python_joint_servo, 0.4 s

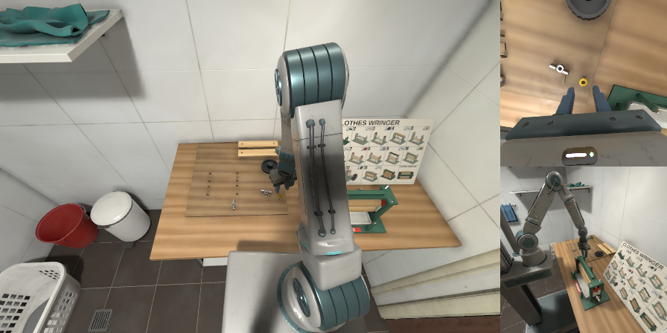R joints -18 35 -15 129 27 19 -42, 445 29 859, 0 0 -100, 36 -93 0, 35. Torso joints 562. Base. Camera -1 152 1567, 62 1 -78, 2 -100 0
arm.servo_j([-0.306, 0.615, -0.265, 2.243, 0.478, 0.332, -0.735])
arm.gripper.move(0.035)
torso.move(0.562)
base.move(0.000, 0.000, 0.000)

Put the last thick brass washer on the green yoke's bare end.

arm.servo_j([-0.259, 0.673, -0.208, 2.240, 0.504, 0.268, -0.762])
